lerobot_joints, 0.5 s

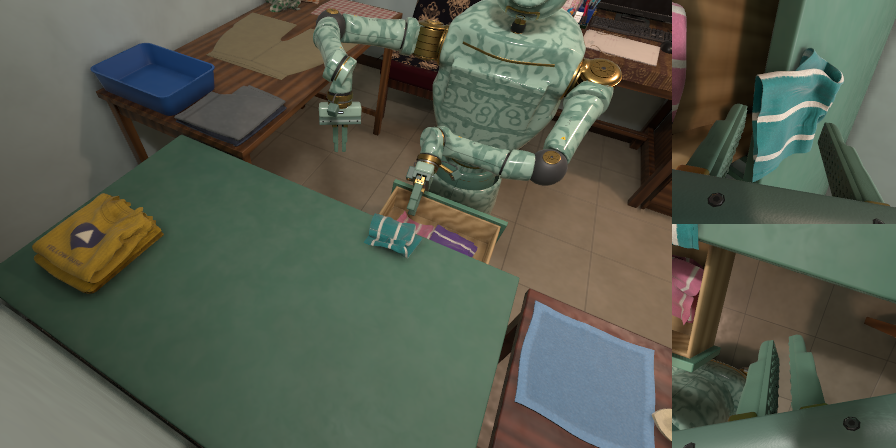R joints 121 63 -98 104 -111 92 -18, 570 -310 890, 20 16 -97, 51 -86 -4, 10. L joints 89 -1 -96 93 56 -120 48, 596 -61 796, 83 9 -55, 55 1 84, 60. Torso joints 167. Base. Camera 1311 67 1541, -57 -29 -77, -49 87 3
{"right_j1.pos": 120.8, "right_j2.pos": 63.3, "right_j3.pos": -98.4, "right_j4.pos": 103.8, "right_j5.pos": -110.9, "right_j6.pos": 92.0, "right_j7.pos": -17.6, "right_grip.pos": 10, "left_j1.pos": 88.7, "left_j2.pos": -0.8, "left_j3.pos": -95.7, "left_j4.pos": 92.8, "left_j5.pos": 56.1, "left_j6.pos": -120.0, "left_j7.pos": 48.0, "left_grip.pos": 54, "t1.pos": 167.1, "forward.pos": 0.0, "left.pos": 0.0, "turn_left.pos": 0.0}

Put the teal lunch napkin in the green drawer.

{"right_j1.pos": 120.8, "right_j2.pos": 63.4, "right_j3.pos": -98.4, "right_j4.pos": 104.0, "right_j5.pos": -111.0, "right_j6.pos": 92.0, "right_j7.pos": -17.5, "right_grip.pos": 9, "left_j1.pos": 87.7, "left_j2.pos": -7.1, "left_j3.pos": -99.1, "left_j4.pos": 82.9, "left_j5.pos": 50.0, "left_j6.pos": -114.7, "left_j7.pos": 49.7, "left_grip.pos": 54, "t1.pos": 167.1, "forward.pos": -0.2, "left.pos": 0.0, "turn_left.pos": 0.0}
